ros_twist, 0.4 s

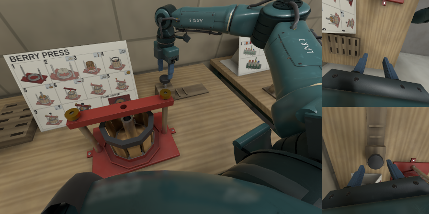R 545 -300 153, 0 -1 -100, -100 -7 0, 64. L 460 309 289, 1 -1 -100, -97 25 -1, 44. Base. Head -28 47. Camera 99 -38 485, 60 -32 -74, -47 -88 0

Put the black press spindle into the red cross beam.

right_twist: {linear: {x: -0.001, y: 0.001, z: -0.030}, angular: {x: 0.00, y: 0.01, z: 0.00}}
right_gripper: {position: 0.064}
left_twist: {linear: {x: 0.000, y: 0.000, z: 0.000}, angular: {x: 0.00, y: 0.00, z: 0.00}}
left_gripper: {position: 0.044}
cmd_vel: {linear: {x: 0.000, y: 0.000}, angular: {z: 0.000}}
head: {pan: 0.00, tilt: 0.00}
